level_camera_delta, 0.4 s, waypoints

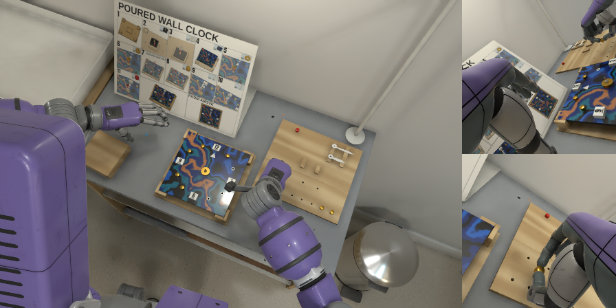R 113 976 328, 3 100 6, 49 -7 87, 1, tips 18 34 107, 18 57 108, 7 43 69, -10 41 60. L -222 894 441, 35 93 12, -88 37 -29, 96, tips 15 9 124, 21 -102 125, 4 -102 125, -12 -103 122. Base. Camera 1033, 0 92 38, 100 0 0

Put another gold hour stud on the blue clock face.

R414508537499550499499t500502498i500498499m500501498r500500499 L500500500500500500500t500500500i500500500m500500500r500500500 B500500500
